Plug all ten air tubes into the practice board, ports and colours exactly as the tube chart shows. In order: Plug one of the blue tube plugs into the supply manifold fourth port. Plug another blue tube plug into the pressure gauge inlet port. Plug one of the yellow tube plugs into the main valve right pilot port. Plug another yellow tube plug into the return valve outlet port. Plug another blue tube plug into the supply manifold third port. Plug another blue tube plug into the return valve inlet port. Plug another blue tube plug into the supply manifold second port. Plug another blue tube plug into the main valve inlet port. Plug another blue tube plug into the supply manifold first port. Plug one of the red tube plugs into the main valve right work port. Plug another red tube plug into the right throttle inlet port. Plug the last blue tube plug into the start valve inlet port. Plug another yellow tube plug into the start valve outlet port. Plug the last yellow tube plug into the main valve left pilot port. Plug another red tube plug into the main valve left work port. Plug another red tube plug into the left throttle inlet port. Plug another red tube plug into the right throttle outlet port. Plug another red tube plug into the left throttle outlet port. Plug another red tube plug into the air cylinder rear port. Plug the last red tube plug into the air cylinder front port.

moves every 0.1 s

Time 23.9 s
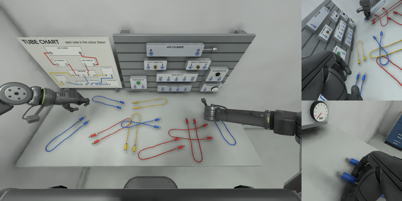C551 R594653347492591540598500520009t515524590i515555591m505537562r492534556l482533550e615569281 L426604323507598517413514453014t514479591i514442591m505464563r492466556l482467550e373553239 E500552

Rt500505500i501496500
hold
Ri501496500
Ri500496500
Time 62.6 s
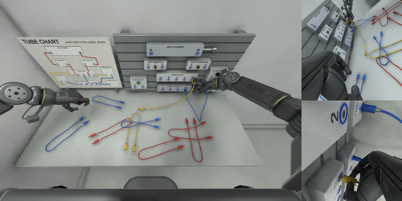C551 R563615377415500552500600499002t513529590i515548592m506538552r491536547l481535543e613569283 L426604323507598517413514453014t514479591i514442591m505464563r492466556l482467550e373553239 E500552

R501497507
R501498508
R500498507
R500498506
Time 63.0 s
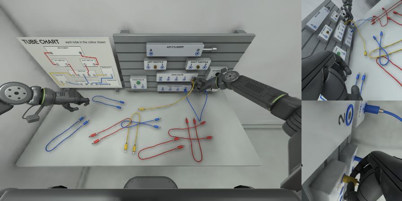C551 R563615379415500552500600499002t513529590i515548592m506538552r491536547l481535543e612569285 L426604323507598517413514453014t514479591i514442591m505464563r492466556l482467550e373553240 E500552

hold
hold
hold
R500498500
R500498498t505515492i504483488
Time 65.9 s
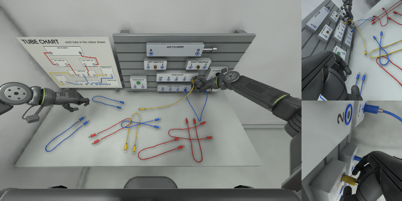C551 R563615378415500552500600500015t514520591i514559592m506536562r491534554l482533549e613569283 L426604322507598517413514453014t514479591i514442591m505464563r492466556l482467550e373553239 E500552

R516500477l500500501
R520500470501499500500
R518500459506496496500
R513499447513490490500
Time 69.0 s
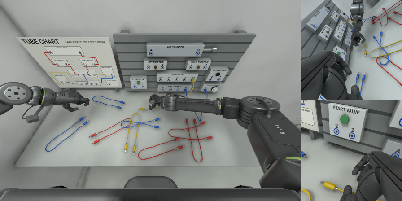C551 R500640353447585499498500600014t515521591i514559592m506536563r491534555l482533550e588578300 L426604322507598517413514453014t514479591i514442591m505464563r492466556l482467550e373553239 E500552

R492504499t500502500i501497500
R483509498t500502499i501497499m500500499
R476515498500499500500t500502500i500498500m500501500
R476518499t500501499i500498499
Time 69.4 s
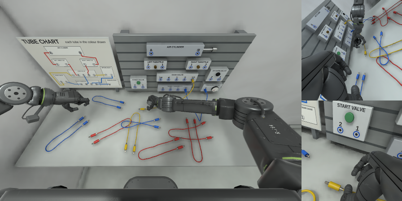C551 R496643353447585498498500600011t515523590i515556591m506536562r491534555l482533550e584581300 L426604322507598517413514453014t514479591i514442591m505464563r492466556l482467550e373553239 E500552

R481521499t500502499i500497499m500500498r500500498l501500498
R487523499t500499500i500499500m499500500r500500501l501500500
R493521499t500502500i500497500m500500499r500500499l500500499e486511499
R496517499t500500501i500501501m500500501r500500501l500500501e490508499
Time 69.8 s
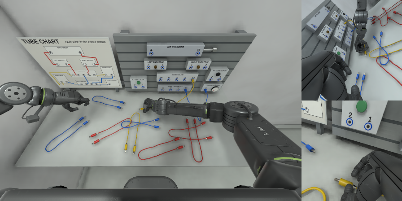C551 R490650353447585498497501600009t515524590i515554591m505537562r491534555l482533549e578586300 L426604322507598517413514453014t514479591i514442591m505464563r492466556l482467550e374553239 E500552

R499510499
hold
hold
hold
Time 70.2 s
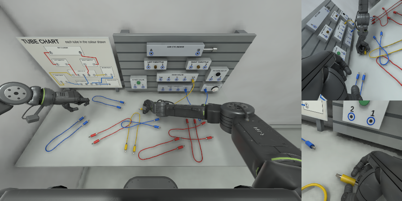C551 R490653353447585498497500600009t515524591i515555592m505537562r491534555l482533550e577587300 L426604322507598517413514453014t514479591i514442591m505464563r492466556l482467550e374553239 E500552

hold
Rt500502500i500498500
Rt500505500i500495500
hold
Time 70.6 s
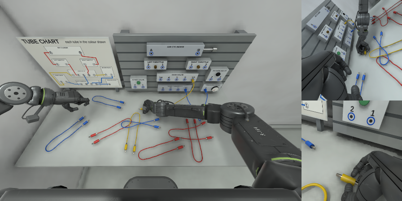C551 R490653353447585498497500600006t515526591i515553592m505537562r491534555l482533550e577587300 L426604322507598517413514453014t514479591i514442591m505464563r492466556l482467550e373553239 E500552

Ri501495500
Rt500498499i500498499
Rt500504496i501493496m500500499r500500499l500500499
Rt501512494i502488493m500500497r500500497l500500498
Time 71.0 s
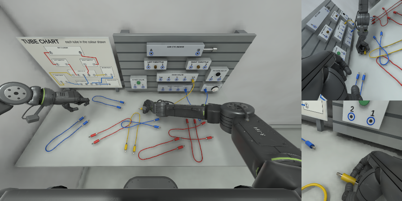C551 R490653353447585498497500600004t514527590i515549591m505537562r491534555l482533550e577587300 L426604322507598517413514453014t514479591i514442591m505464563r492466556l482467550e373553239 E500552

Rt502515493i503486492l501500498
Rm500500497l501501498
Rt502514493m500500497r500500498l501501498
Ri503487492r500500498
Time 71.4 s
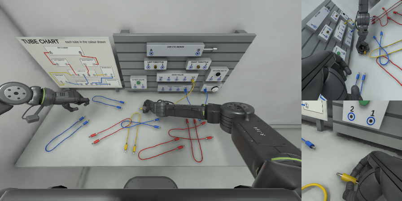C551 R490653353447585498497500600001t514529590i515548591m506537557r492534552l483534547e577587300 L426604322507598517413514453014t514479591i514442591m505464563r492466556l482467550e373553239 E500552

R500496499m500500497r500500498l500500498
R500491499i503486492r500500498l500500498
R501485499
R501480499m500500498r500501498l500500498
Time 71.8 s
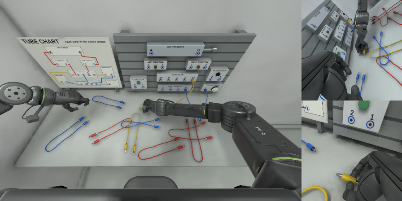C551 R490650353447585498497500600001t514529590i515548591m506537555r492534550l482534545e578586301 L426604322507598517413514453014t514479591i514442591m505464563r492466556l482467550e374553239 E500552

R501483499
hold
Rt502515493m500501499r500501499l500501499
R501498499
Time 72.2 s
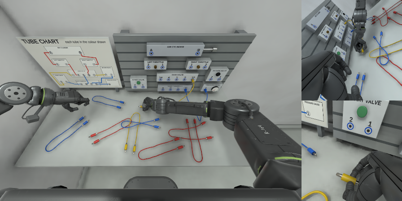C551 R490647353447585498497500600001t514529590i515548591m506537553r492535548l482534543e579584301 L426604322507598517413514453014t514479591i514442591m505464563r492466556l482467550e373553239 E500552

hold
hold
hold
R505493489495506507500
R510487479490512514500
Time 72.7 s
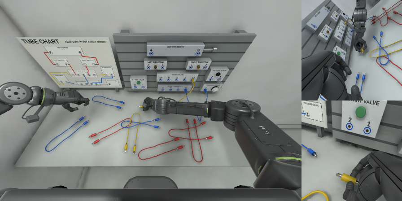C551 R490646351444583498500503600001t514529590i515548591m506538553r492536548l482535543e580584301 L426604322507598517413514453014t514479591i514442591m505464563r492466556l482467550e374553239 E500552

R519483472485517520500
R528482472484519523500e541508473
R536482474483519523500
R544483477482519523500
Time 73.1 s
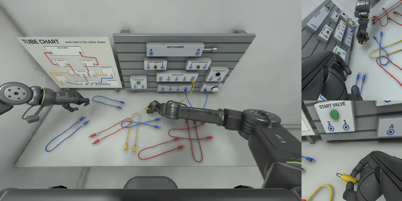C551 R498640343426567498518523596001t514529590i515548591m506538553r492536548l482535543e592587293 L426604322507598517413514453014t514479591i514442591m505464563r492466556l482467550e373553239 E500552

R551484480481519523500
R558485484481519523500
R565485488481519523500e550480460
R570486491481519522500e547472461
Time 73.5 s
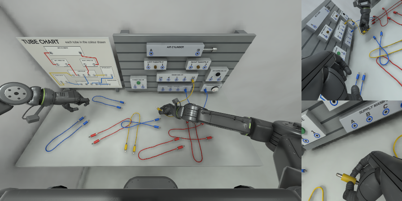C551 R516634339412547503528548583001t514529590i515548591m506538553r492536548l482535543e608585281 L426604322507598517413514453014t514479591i514442591m505464563r492466556l482467550e373553239 E500552

R573486495480518522500
R575486497480518521500
R572487501481517520500
R569487505482517518500
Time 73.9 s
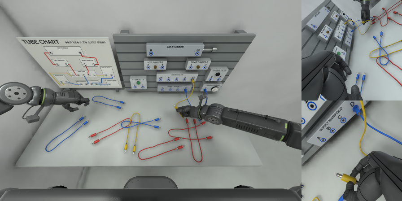C551 R539630338405528513529571564001t514529590i515548591m506538553r492536548l482535543e621573269 L426604323507598517413514453014t514479591i514442591m505464563r492466556l482467550e373553239 E500552

R567488510482517518500
R569487514481518518500
R569486518480518519500
R567484521479518520500
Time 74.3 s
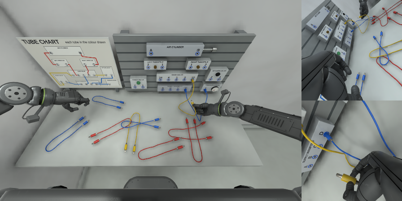C551 R561626343405514527525588541001t514529590i515548591m506538553r492536548l482535543e626565262 L426604323507598517413514453014t514479591i514442591m505464563r492466556l482467550e373553239 E500552

R562483525479517520500
R556483528479517520500
R548484531479516518500
R539486531481515516500
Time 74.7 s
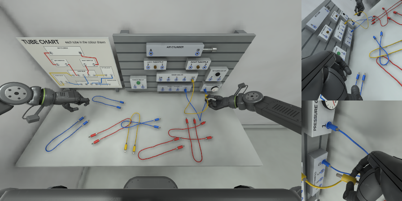C551 R579621353410502543510598515001t514529590i515548591m506538553r492536548l482535543e626566261 L426604323507598517413514453014t514479591i514442591m505464563r492466556l482467550e373553239 E500552

R531487532484512513500
R524488533488509509500
R519488536492506506500
R513488538
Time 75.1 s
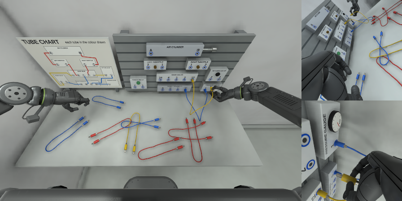C551 R587617365414499551500600501001t514529590i515548591m506538553r492536548l482535543e623567269 L426604323507598517413514453014t514479591i514442591m505464563r492466556l482467550e373553239 E500552

R508490532
R504493521
hold
R500498502
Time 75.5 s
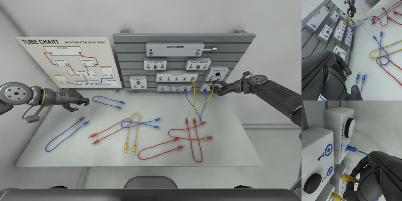C551 R588615372414499552499600500001t514529590i515548591m506538553r492536548l482535543e618569276 L426604322507598517413514453014t514479591i514442591m505464563r492466556l482467550e373553239 E500552

hold
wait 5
R499499499
hold
hold
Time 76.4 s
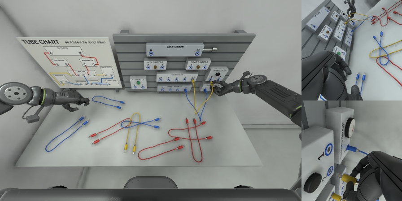C551 R588615372415499552499600500001t514529590i515548591m506538553r492536548l482535543e618569276 L426604322507598517413514453014t514479591i514442591m505464563r492466556l482467550e373553239 E500552

hold
hold
hold
hold
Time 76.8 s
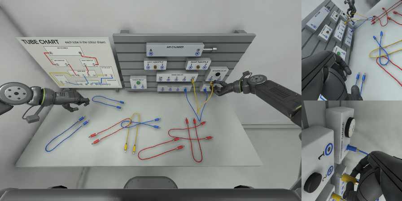C551 R588615372415499552499600500001t514529590i515548591m506538553r492536548l482535543e618569276 L426604322507598517413514453014t514479591i514442591m505464563r492466556l482467550e373553239 E500552

hold
hold
hold
hold
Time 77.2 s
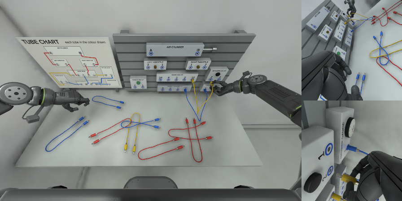C551 R588615372415499552499600500001t514529590i515548591m506538553r492536548l482535543e618569276 L426604322507598517413514453014t514479591i514442591m505464563r492466556l482467550e373553239 E500552

hold
hold
hold
hold
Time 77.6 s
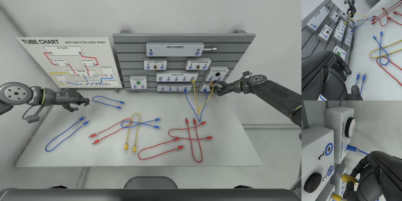C551 R588615372415499552499600500001t514529590i515548591m506538553r492536548l482535543e618569276 L426604322507598517413514453014t514479591i514442591m505464563r492466556l482467550e373553239 E500552

hold
R501499502497501500500
R501499504495501500500
R501499506
R500500506497500500500
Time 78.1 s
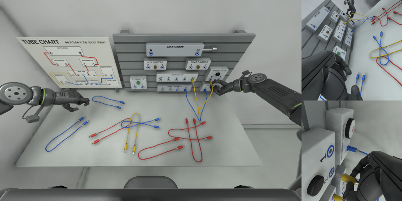C551 R588615373415501553499600496001t514529590i515548591m506538553r492536548l482535543e617568278 L426604322507598517413514453014t514479591i514442591m505464563r492466556l482467550e373553239 E500552

hold
R500500501
hold
hold
R500499500
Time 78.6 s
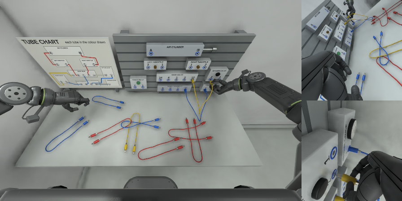C551 R588615374415502552499600495001t514529590i515548591m506538553r492536548l482535543e616569280 L426604322507598517413514453014t514479591i514442591m505464563r492466556l482467550e373553239 E500552

R501498500
R501498502
R501498504
R502498504
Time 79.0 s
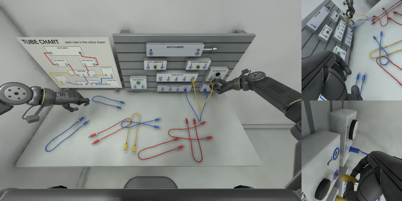C551 R589615375415502552499600495001t514529590i515548591m506538553r492536548l482535543e615569280 L426604322507598517413514453014t514479591i514442591m505464563r492466556l482467550e373553239 E500552

R503498504
hold
hold
R501499500
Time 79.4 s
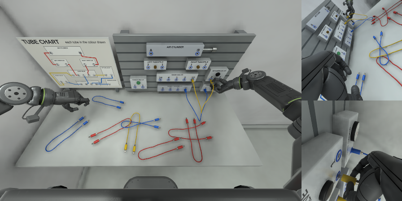C551 R590614376415502552499600495001t514529590i515548591m506538553r492536548l482535543e614569282 L426604322507598517413514453014t514479591i514442591m505464563r492466556l482467550e373553239 E500552

hold
hold
hold
R500499501t503519489i504482488r500501499
R500499503t504520488i505481487
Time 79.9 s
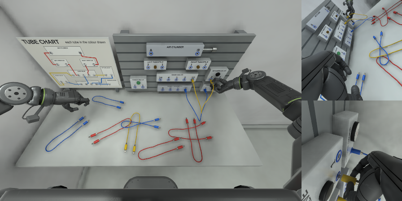C551 R590615376415502552499600495001t513529590i515548592m506538553r492536547l482535543e614569282 L426604323507598517413514453014t514479591i514442591m505464563r492466556l482467550e373553239 E500552

R500498505
R500498506
R500498506
R500498507
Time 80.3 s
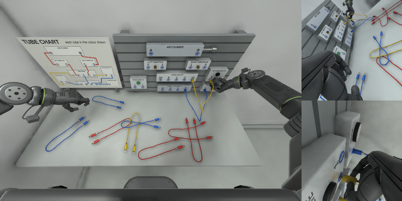C551 R590615378415502552499600495001t513529590i515548592m506538553r492536547l482535543e613569284 L426604323507598517413514453014t514479591i514442591m505464563r492466556l482467550e373553239 E500552

R500498508
R500498508
R500498507
L500500500
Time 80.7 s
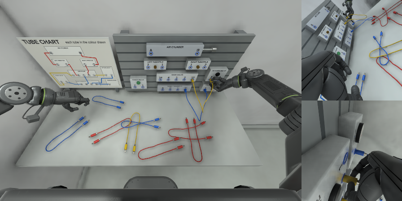C551 R590615379415502552500600495001t512530590i515548592m506538553r492536547l482535543e611570286 L426604323507598517413514453014t514479591i514442591m505464563r492466556l482467550e373553240 E500552

hold
hold
R500498501t505518490i504481488
R500498498t504513493i503485491
